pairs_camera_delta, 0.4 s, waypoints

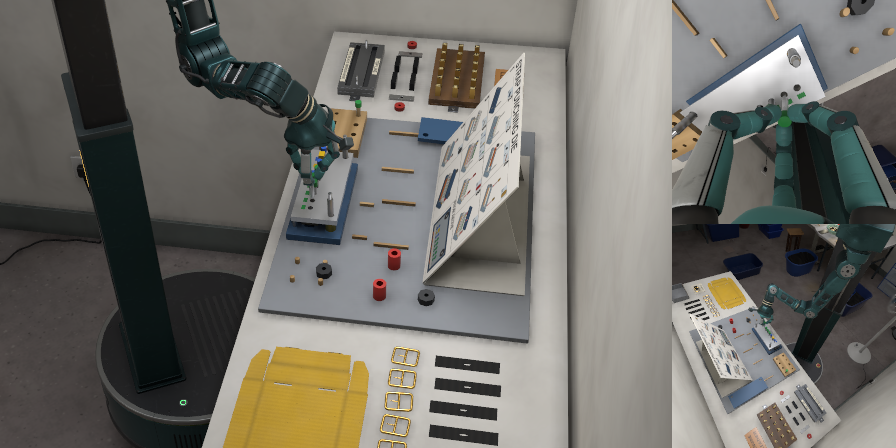R -48 -97 1912, 2 74 67, -94 25 -25, 10, tips 0 -12 151, 12 7 151, -12 7 151. Base. Camera 1358, -2 -73 -68

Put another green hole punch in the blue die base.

position x=+1 y=+3 z=+2 grip=-10 thumb thumb_x=+0 thumb_y=+10 thumb_z=-5 index index_x=-12 index_y=-7 index_z=-7 middle middle_x=+13 middle_y=-7 middle_z=-7 | base forward=+0 left=+0 turn_left=+0.0
